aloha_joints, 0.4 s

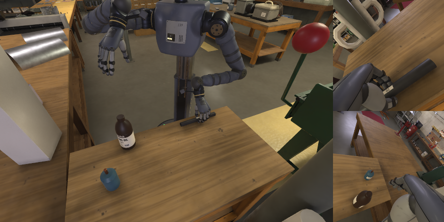R joints 93 28 -70 102 -119 98 -114, 567 -74 417, 0 0 -100, 100 0 0, 96, tips 15 -12 123, 21 106 124, 4 106 125, -13 107 122, -28 104 102. L joints -16 33 -34 127 -21 -90 87, 329 239 15, 4 -2 -100, -73 -69 -2, 23, tips 16 -25 125, 21 -63 126, 4 -63 126, -13 -62 121, -27 -59 109. Torso joints 861. Camera 1035 340 699, -68 -31 -67, -40 92 -2
[-0.271, 0.578, -0.592, 2.215, -0.369, -1.575, 1.523, 0.24, 0.016, -0.025, 0.125, 0.021, -0.063, 0.126, 0.004, -0.063, 0.126, -0.013, -0.062, 0.121, -0.027, -0.059, 0.109, 1.615, 0.489, -1.217, 1.772, -2.078, 1.706, -1.991, 1.00, 0.015, -0.012, 0.123, 0.021, 0.106, 0.124, 0.004, 0.106, 0.125, -0.013, 0.107, 0.122, -0.028, 0.104, 0.102, 0.861]

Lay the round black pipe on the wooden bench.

[-0.271, 0.578, -0.593, 2.214, -0.370, -1.575, 1.523, 0.45, 0.016, -0.012, 0.124, 0.021, -0.078, 0.125, 0.004, -0.076, 0.125, -0.013, -0.076, 0.121, -0.027, -0.074, 0.110, 1.615, 0.489, -1.217, 1.772, -2.078, 1.706, -1.991, 1.00, 0.015, -0.012, 0.123, 0.021, 0.106, 0.124, 0.004, 0.106, 0.125, -0.013, 0.107, 0.122, -0.028, 0.104, 0.102, 0.861]
